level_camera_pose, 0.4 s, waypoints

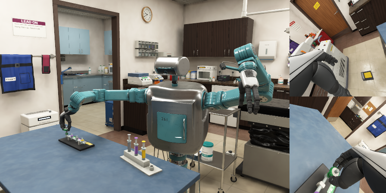R -486 425 1313, 0 100 -1, -82 0 57, 25, tips 15 26 124, 24 66 125, 6 66 125. L 377 172 799, 0 100 0, 10 0 100, 96, tips 15 12 123, 21 -106 124, 4 -106 125. Base. Camera 508, 0 17 99, 100 0 0
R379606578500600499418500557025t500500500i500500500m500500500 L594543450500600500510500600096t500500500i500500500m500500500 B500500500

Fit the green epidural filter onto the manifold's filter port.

R379607578500600500454500589010t501511497i499495499m500495498
